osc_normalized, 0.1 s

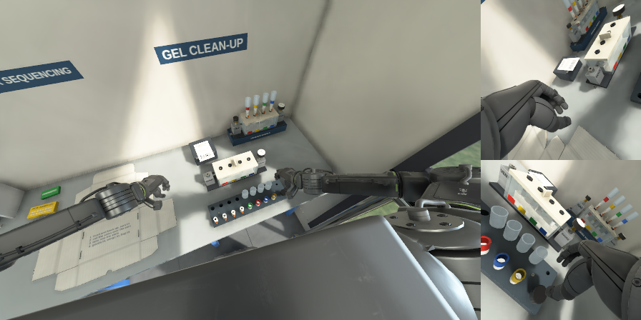R 379 -270 885, 1 0 -100, 98 21 0, 46, tips 13 10 105, 20 68 105, 5 69 105, -8 34 55, -18 33 50. L 411 196 980, 0 0 -100, -96 30 0, 12, tips 12 -27 105, 20 -52 105, 6 -51 105, -8 -34 55, -18 -33 50. Base. Head -14 56. Camera 121 -17 1532, 54 -13 -83, -24 -97 0

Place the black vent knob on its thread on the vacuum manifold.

[-0.039, -0.011, -0.025, -0.014, -0.003, 0.012, -0.15, 0.000, 0.000, 0.000, 0.000, 0.000, 0.000, 0.000, 0.000, 0.000, 0.000, 0.000, 0.000, 0.000, 0.000, 0.000, 0.000, 0.000, 0.000, 0.000, 0.000, 0.000, 0.69, 0.000, 0.000, 0.000, 0.000, 0.000, 0.000, 0.000, 0.000, 0.000, 0.000, 0.000, 0.000, 0.000, 0.000, 0.000, 0.000, 0.000, 0.000, 0.000, 0.000]
